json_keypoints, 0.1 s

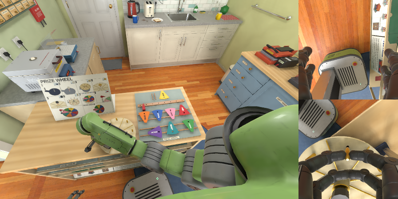R 390 164 917, 0 0 -100, 70 72 0, 3, tips 19 -10 131, 18 9 131, -18 6 129, -18 -5 129. L 164 427 685, 0 0 -100, 95 -30 0, 126, tips 18 74 147, 18 -74 147, -18 -74 147, -18 74 147. Base. Head -20 52. Camera 102 11 1613, 58 -23 -79, -34 -94 2
{"right": {"points": [389.6, 164.1, 1037.0, 382.0, 156.4, 916.9, 397.9, 172.6, 917.0], "thumb": [18.7, -9.9, 130.6], "index": [18.4, 8.8, 130.5], "middle": [-18.4, 5.6, 128.9], "ring": [-18.4, -4.9, 128.6]}, "left": {"points": [163.2, 426.8, 805.0, 233.3, 404.7, 685.3, 94.1, 449.2, 684.7], "thumb": [18.4, 74.0, 146.6], "index": [18.4, -74.1, 146.5], "middle": [-18.4, -74.0, 146.6], "ring": [-18.4, 74.1, 146.5]}, "base": [0.0, 0.0, 0.000], "head": [-0.348, 0.910]}

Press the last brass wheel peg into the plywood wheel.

{"right": {"points": [390.6, 163.2, 1028.4, 384.0, 156.4, 908.4, 398.0, 170.8, 908.5], "thumb": [18.6, 1.1, 124.0], "index": [17.4, -9.0, 118.8], "middle": [-18.4, -8.6, 119.1], "ring": [-18.4, 9.2, 119.0]}, "left": {"points": [163.4, 426.6, 804.9, 233.5, 404.5, 685.2, 94.3, 449.1, 684.7]}}
